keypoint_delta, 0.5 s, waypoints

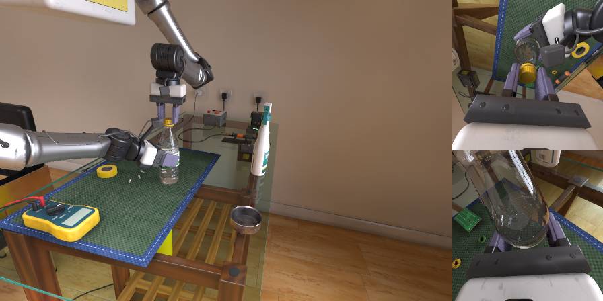R -162 329 700, 73 40 55, 61 0 -80, 59. L -161 199 701, -1 100 0, -100 -1 4, 30. Base. Camera 421, 3 38 92, 100 -8 0

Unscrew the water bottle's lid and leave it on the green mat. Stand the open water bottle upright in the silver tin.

R500499500504501495497501504 L500498499538499482460499520
